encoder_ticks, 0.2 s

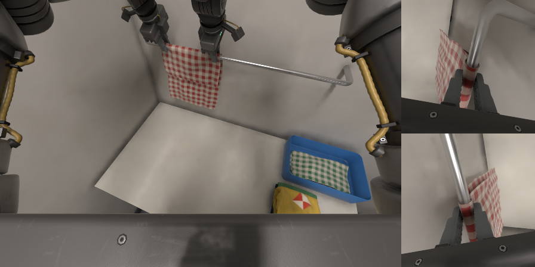R joints 121 -8 -123 63 -72 19 91, 673 -55 463, 39 -16 -91, -84 34 -42, 19. L joints 115 9 -118 54 -60 23 31, 752 143 463, 40 -16 -90, 84 -34 43, 18. Torso joints 855. Base. Head 0 56. Camera 121 1 759, 56 0 -83, 0 -100 0
3430,1956,651,2767,1229,2265,3085,19,3355,2149,701,2664,1369,2311,2401,18,855,0,0,2048,2048,2685

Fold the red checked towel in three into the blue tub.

3432,1956,652,2768,1228,2264,3086,17,3356,2145,699,2658,1367,2315,2399,17,855,0,0,2048,2048,2685
